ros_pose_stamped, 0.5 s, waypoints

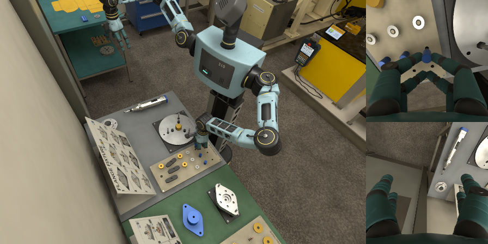R 329 -494 396, 0 0 -100, 0 100 0, 112, tips 19 -66 131, 19 66 131, -19 66 131, -19 -66 131. L 313 118 49, 1 0 -100, -54 -84 0, 10, tips 18 13 130, 19 -14 131, -19 -7 128, -19 5 128. Base. Camera 845 428 1079, -45 -38 -81, -69 72 5
right_pose: {position: {x: 0.3287, y: -0.4935, z: 0.3962}, orientation: {x: 0.000, y: -1.000, z: -0.001, w: 0.001}}
right_gripper: {position: 0.1117}
right_thumb: {thumb_x: 0.0186, thumb_y: -0.0658, thumb_z: 0.1312}
right_index: {index_x: 0.0186, index_y: 0.0657, index_z: 0.1312}
right_middle: {middle_x: -0.0186, middle_y: 0.0657, middle_z: 0.1312}
right_ring: {ring_x: -0.0186, ring_y: -0.0657, ring_z: 0.1312}
left_pose: {position: {x: 0.3128, y: 0.1184, z: 0.0487}, orientation: {x: -0.959, y: 0.284, z: -0.002, w: 0.002}}
left_gripper: {position: 0.0102}
left_thumb: {thumb_x: 0.0181, thumb_y: 0.0128, thumb_z: 0.1304}
left_index: {index_x: 0.0186, index_y: -0.0136, index_z: 0.1308}
left_middle: {middle_x: -0.0186, middle_y: -0.0065, middle_z: 0.1282}
left_ring: {ring_x: -0.0186, ring_y: 0.0052, ring_z: 0.1281}
base: {forward: 0.0000, left: 0.0000, turn_left: 0.000}

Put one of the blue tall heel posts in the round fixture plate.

right_pose: {position: {x: 0.3286, y: -0.4932, z: 0.3964}, orientation: {x: 0.000, y: -1.000, z: 0.000, w: 0.001}}
left_pose: {position: {x: 0.2650, y: 0.0567, z: 0.1055}, orientation: {x: -0.976, y: 0.218, z: 0.000, w: 0.000}}
left_gripper: {position: 0.0000}
left_thumb: {thumb_x: 0.0182, thumb_y: 0.0030, thumb_z: 0.1264}
left_index: {index_x: 0.0186, index_y: 0.0024, index_z: 0.1238}
left_middle: {middle_x: -0.0186, middle_y: 0.0017, middle_z: 0.1245}
left_ring: {ring_x: -0.0186, ring_y: -0.0029, ring_z: 0.1242}
